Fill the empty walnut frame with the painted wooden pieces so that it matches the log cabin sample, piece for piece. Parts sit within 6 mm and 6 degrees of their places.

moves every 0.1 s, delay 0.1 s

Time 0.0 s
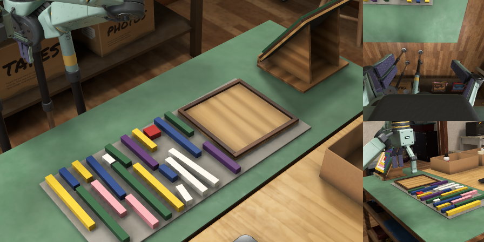C541 R396678504500600500424500435120e468653545

hold
B505502500
B517506500
B533510500
B545514500
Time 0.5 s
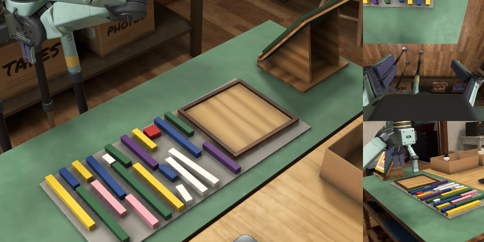C541 R399677502500600500424500435120e470653544

B547515500
B540513500
B526508500
hold
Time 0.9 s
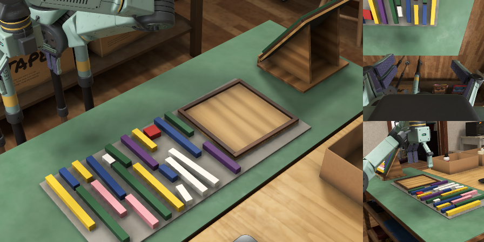C541 R416678492500600500424500435120e486653534

hold
hold
hold
hold
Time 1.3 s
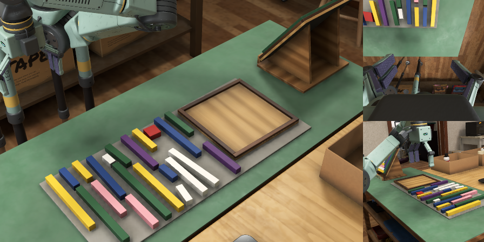C541 R416678492500600500424500435120e488653532

hold
hold
R508500506499497499500
R516500513497493498500
R527499522495489497500
